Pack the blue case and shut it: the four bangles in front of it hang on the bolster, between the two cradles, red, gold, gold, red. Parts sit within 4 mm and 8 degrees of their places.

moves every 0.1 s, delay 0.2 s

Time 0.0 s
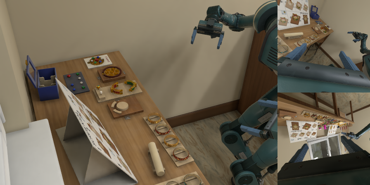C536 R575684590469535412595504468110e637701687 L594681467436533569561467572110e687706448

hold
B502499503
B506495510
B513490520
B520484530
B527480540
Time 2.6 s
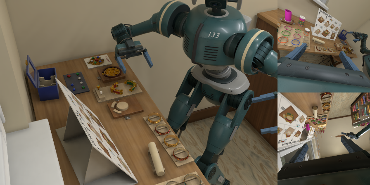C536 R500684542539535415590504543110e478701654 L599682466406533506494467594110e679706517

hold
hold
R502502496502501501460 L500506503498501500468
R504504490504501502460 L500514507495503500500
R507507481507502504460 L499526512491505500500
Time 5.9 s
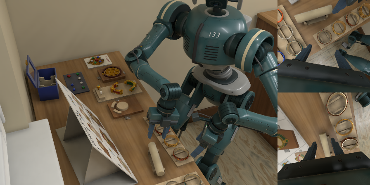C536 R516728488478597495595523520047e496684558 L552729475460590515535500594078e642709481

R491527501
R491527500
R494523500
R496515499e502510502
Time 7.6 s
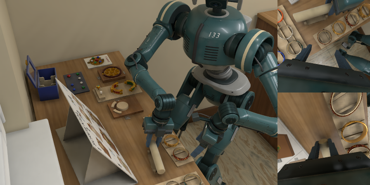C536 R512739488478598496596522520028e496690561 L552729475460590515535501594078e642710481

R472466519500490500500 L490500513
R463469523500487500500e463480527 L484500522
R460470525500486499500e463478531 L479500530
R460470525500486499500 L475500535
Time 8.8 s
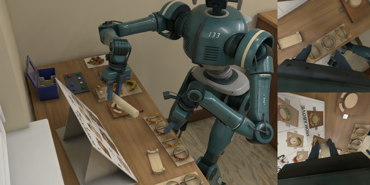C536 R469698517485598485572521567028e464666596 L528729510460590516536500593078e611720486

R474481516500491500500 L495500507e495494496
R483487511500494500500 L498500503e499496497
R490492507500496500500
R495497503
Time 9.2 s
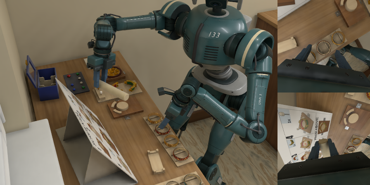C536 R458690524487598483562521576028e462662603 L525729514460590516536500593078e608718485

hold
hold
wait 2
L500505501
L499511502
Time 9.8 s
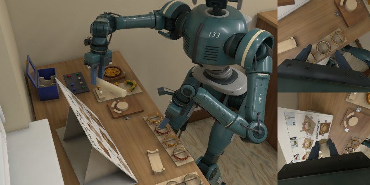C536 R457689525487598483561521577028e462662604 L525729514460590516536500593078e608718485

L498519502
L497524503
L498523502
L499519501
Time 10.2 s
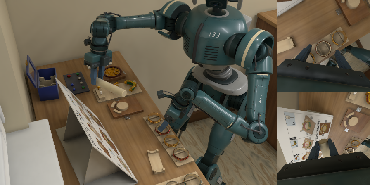C536 R457689525487598483561521577028e462662604 L524735514460590516536500593078e609720486

L500513500
L500508501500500500477
L500502500
hold
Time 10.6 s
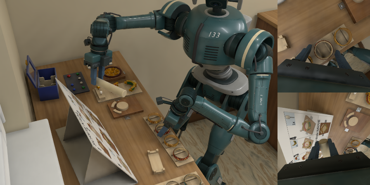C536 R457689525487598483561521577028e462662604 L524742515460590516536499593078e612722488

hold
hold
L500492500
L499484500500500501500
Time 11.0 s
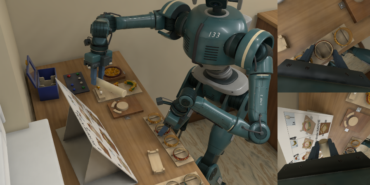C536 R457689525487598483561521577028e462662604 L524742515460590516536500593062e612722488

L496473499503501507504
L493468499507502512500
L489470496509503516500e512502501
L486476494510503516500
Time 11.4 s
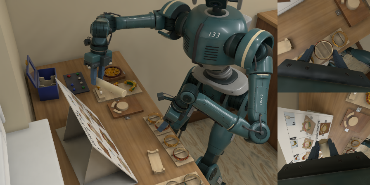C536 R457689525487598483561521577028e462662604 L522732515452586520537499593062e613720486

L485480492510503516500
L485480491509503516500
L485480491509502517500
L485480491509502517500
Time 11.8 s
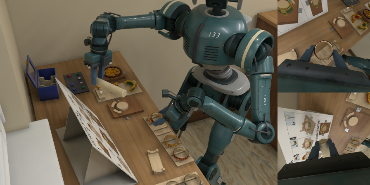C536 R457689525487598483561521577028e462662604 L516723511436569534542495591062e617722487

L485480491509503517500
L485479491510503516500
L486479491510502516500
L486479491509502516500
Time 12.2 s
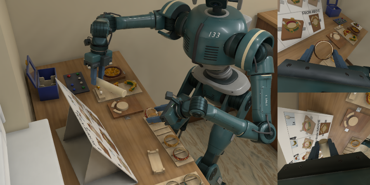C536 R457689525487598483561521577028e462662604 L510714507423546544547494588062e618724490

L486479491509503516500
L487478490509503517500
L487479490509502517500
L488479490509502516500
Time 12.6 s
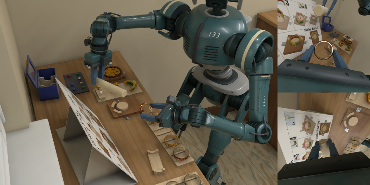C536 R457689525487598483561521577028e462662604 L504705503417520552552494585062e615727494

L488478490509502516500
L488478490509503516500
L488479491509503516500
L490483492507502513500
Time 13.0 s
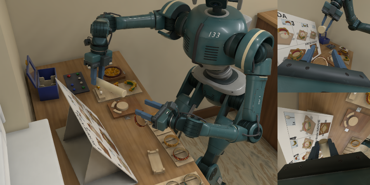C536 R457689525487598483561521577028e462662604 L499696499417494556556495583056e607729499

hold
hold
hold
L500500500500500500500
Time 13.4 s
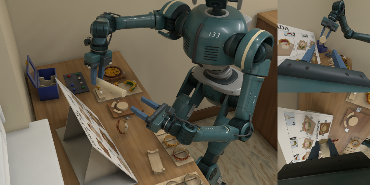C536 R457689525487598483561521577028e462662604 L497692497420481557558497581056e601730501

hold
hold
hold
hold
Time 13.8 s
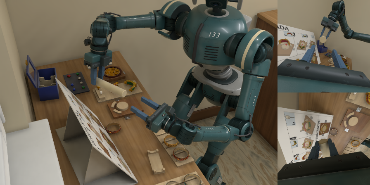C536 R457689525487598483561521577028e462662604 L497692497420481557558497581056e601730501

R500500501 L500500500500500500522
R500499504 L499502502499499498500
R499498510 L497505506498498495500
R498496519 L494509511497497491500
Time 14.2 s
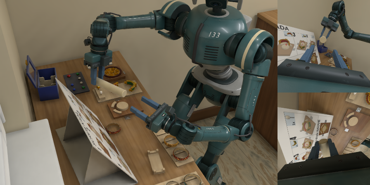C536 R457689525487598483561521577028e462662604 L497692497420481557558497581065e601730501

R497495527 L492513515496495487500
R497495532500499500500 L491515517495494485500
R497495534e498495533 L490517518494494484500e504497494
R496494534e499491535 L490517518494494484500e500493490
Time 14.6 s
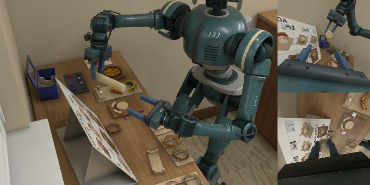C536 R456688534487598483561521577028e461662611 L494696502415496552553493585078e604729499

R496494534e501492534 L491517518495494483500
R497494534e502499533 L492517517495493483500
R497495533e503501529 L491516517494493483500
R497495529501499500500 L491516517494493483500
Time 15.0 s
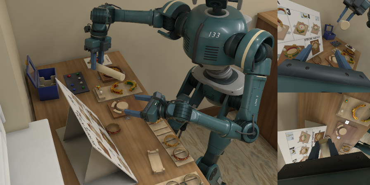C536 R455685550488598483560521577028e460660629 L489704511413524543541488590078e604726494

R497496524 L491517515494494484500
R498497517 L490518512494494484500
R499498511 L489518510495493483500
R500499506 L489519509495493483500
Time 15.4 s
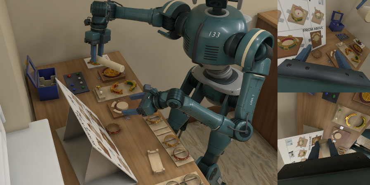C536 R453683560488598483559521578028e462660638 L485711517418547532530488595078e595723494

L489519507494493483500
L488520504494494483500
L487520502494494484500
L487520500494493484500
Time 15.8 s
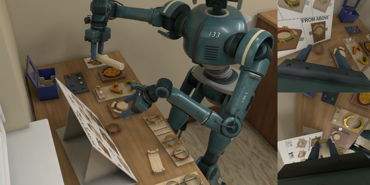C536 R453683562488598484559520578028e462660639 L480719520430568520517489598078e583719496

L487520499494493483500
L487519498495494484500
L487518498495494485500
L490515499495495487500
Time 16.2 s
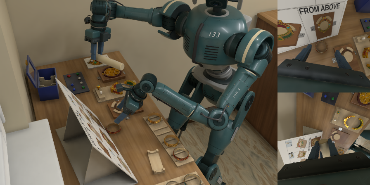C536 R453683562488598484559520578028e462660639 L475728520447584508506495600078e571712500

L492511499496496490500e481484506
L495507499498497494500e488487501
L497505499499498496500e493490499
Le497494498
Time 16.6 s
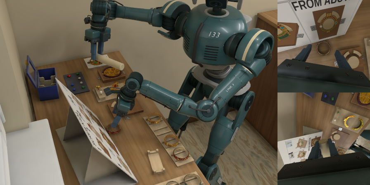C536 R453683562488598484559520578028e462660639 L471733520460592500500499600078e563705502

hold
hold
hold
L500505501
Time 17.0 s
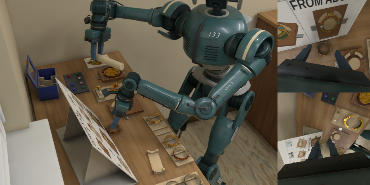C536 R453683562488598484559520578028e462660639 L471734520462592500499500600078e562704502

L500511502
L500519502
L500523502
L500521502
L500517501
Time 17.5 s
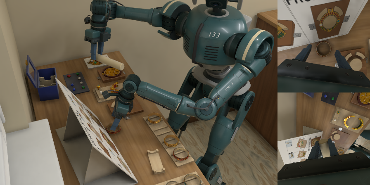C536 R453683562488598484559520578028e462660639 L471739521462592500499500600078e563706503

L500512500
L500507500499500500474
hold
hold
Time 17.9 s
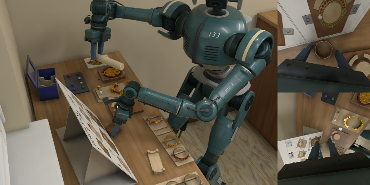C536 R453683562488598484559520578028e462660639 L471746521462592500499500600078e564708504

L500499500
hold
hold
hold
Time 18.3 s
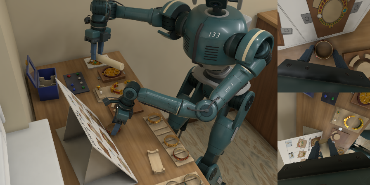C536 R453683562488598484559520578028e462660639 L471746521462592499499501600063e564708504

hold
L500492500
L500483500501501502500
L501475502503503508500
L503471504505505514500e518511488
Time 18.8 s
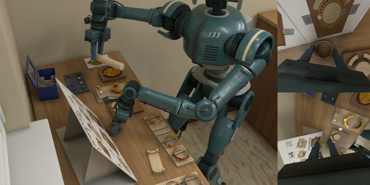C536 R453683562488598484559520578028e462660639 L471744521461592499499501600063e564708504

L505472505506506517500e524516488
L507475506506507518500e526517489
L507476506506507518500
R500500500500500501500 L508476506506506518500
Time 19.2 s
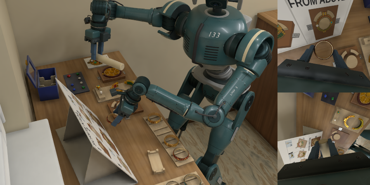C536 R453683562488598484559520578028e462660639 L473731523441580510508494599063e573713498

L508475506507506517500
L508476507507507517500
L508475507506507518500
L509475506506506518500
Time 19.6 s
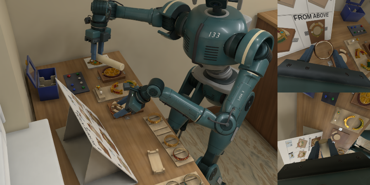C536 R453683562487598484559521578028e462660639 L476721525426564521518488598063e581717495

L509475506506506518500
L509475506506506518500
L510474506506507518500
L510474505506507517500
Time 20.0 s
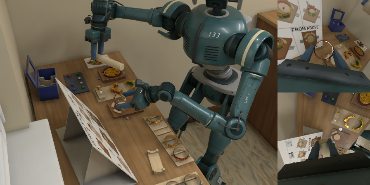C536 R453683562487598484559521578028e462660639 L479711527415541533530487594063e591722494

L510474505506506518500
L511474506506506518500
L511474506506507518500
L511473505507507518500e511503501
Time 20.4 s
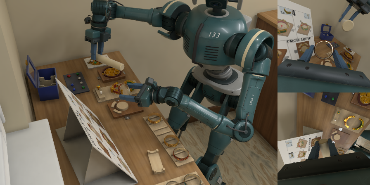C536 R453683562487598484559521578028e462660639 L484700529411515543542488590063e599724493

L512475505507506517500
L511474506506506518500
L507477507506506518500
L502481509506506518500
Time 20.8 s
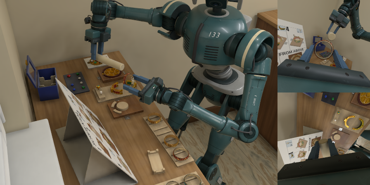C536 R453683562487598484559521578028e462660639 L489688532416485552553493584063e604727495

L497487510505505515500
L494493509504504512500
L495497505
L498499502500501502500
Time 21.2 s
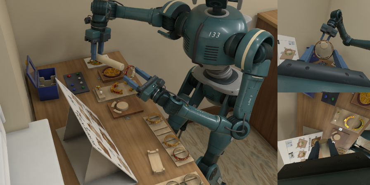C536 R453683562487598484559521578028e462660639 L489682535425465556560499580063e600732506

hold
hold
L492500506
L483500512
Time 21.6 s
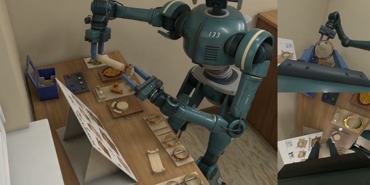C536 R453683562487598484559521578028e462660639 L488682536427461556561500579063e597733510

L474500519501499500500
L470500523
L467501525
L467502525
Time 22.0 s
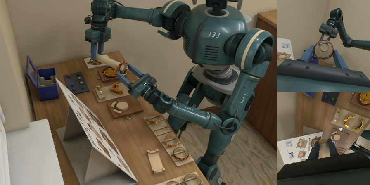C536 R453683562487598484559521578028e462660639 L479681543427461556561500580063e588732515

L469501523
L473501521
L481501515
L489501508
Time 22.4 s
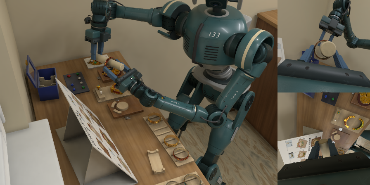C536 R453683562487598484559521578028e462660639 L467682552427461556561500580063e579729521

L496500503
L499500500499500500512
hold
hold
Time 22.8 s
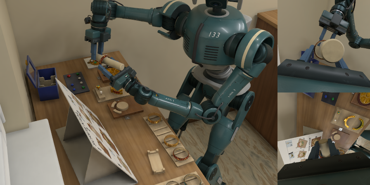C536 R453683562487598484559521578028e462660639 L463682555427461556561500580063e575727524

L500500500
hold
hold
L507501495501500500503
L515502489
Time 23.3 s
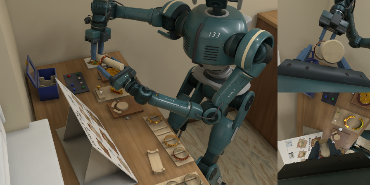C536 R453683562487598484559521578028e462660639 L463682555427461556561500580075e574727524

L525506481499500499500
L531508476498500498500
L530511477495499493500e531506469
L524512482493499489500e527496459
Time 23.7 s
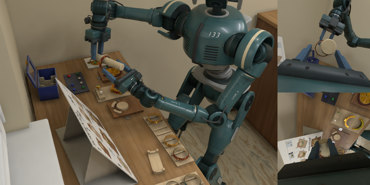C536 R453683562487598484559521578028e462660639 L472684548426463556560500580078e584730517

L519514485491499486500e523486451
L517515486490500485500
L516516487489499484500
L516516489489499484500
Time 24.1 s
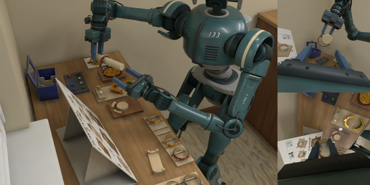C536 R453683562487598484559521578028e462660639 L481690541420485558559499581078e594726499

L517517491489500484500
L518518492489500484500
L518519494489499484500
L518520496489499484500
